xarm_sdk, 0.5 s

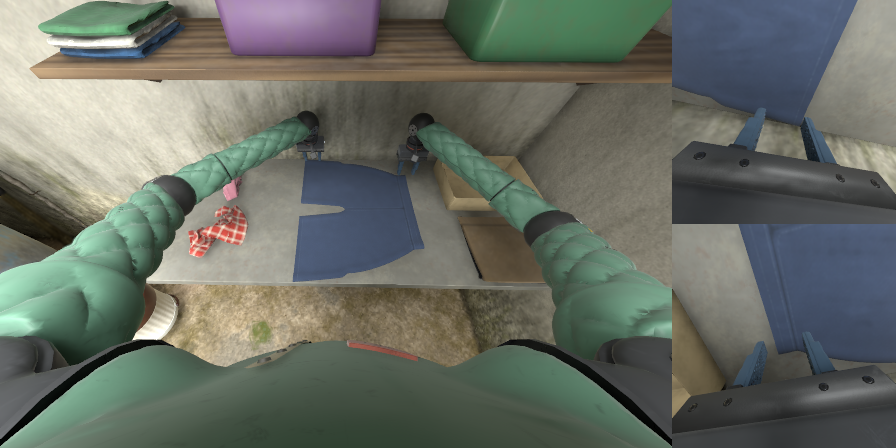R 869 -302 904, -1 0 -100, 0 100 0, 50. L 961 104 903, 28 0 -96, 0 100 0, 50. Base. Head 0 55. Camera 139 -2 1571, 56 0 -83, 0 -100 0
right.set_servo_cartesian([869.2, -302.4, 903.8, 179.9, -0.3, 180.0])
right.set_gripper_position(384)
left.set_servo_cartesian([960.6, 103.9, 903.2, 179.9, 16.5, 179.9])
left.set_gripper_position(387)
base.move(0.0, 0.0, 0.0)
head.move(0.0, 55.0)

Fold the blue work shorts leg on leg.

right.set_servo_cartesian([893.9, -297.2, 897.1, 179.9, 0.1, 179.9])
left.set_servo_cartesian([970.6, 116.5, 896.4, 179.9, 17.9, 179.9])
base.move(0.1, 0.1, 0.0)
head.move(0.2, 55.0)
